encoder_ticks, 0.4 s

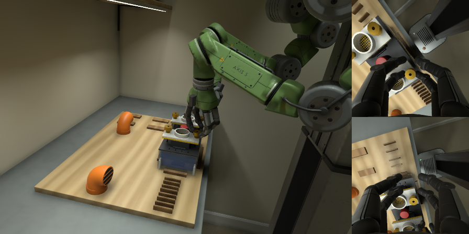R joints -24 -63 89 88 104 159 -36, 301 -125 176, -3 -10 -99, -98 22 1, 33, tips 18 -24 147, 18 24 147, -18 25 147, -18 -25 147. L joints -24 -62 88 83 66 -140 43, 297 49 156, -8 -18 -98, -79 61 -5, 16, tips 18 16 147, 18 -16 146, -18 -17 147, -18 18 147. Torso joints 816. Base. Camera 277 735 473, 14 -91 -39, -98 -19 10
1781,1327,3057,3046,3237,3863,1637,33,18,-24,147,18,24,147,-18,25,147,-18,-25,147,1780,1347,3046,2991,2798,458,2538,16,18,16,147,18,-16,146,-18,-17,147,-18,18,147,816,0,0,2048

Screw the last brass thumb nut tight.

1781,1327,3057,3045,3237,3863,1637,32,18,-25,147,18,25,147,-18,24,146,-18,-25,147,1779,1360,3046,2980,2822,421,2459,16,18,17,146,18,-16,147,-18,4,138,-18,-4,138,816,0,0,2048
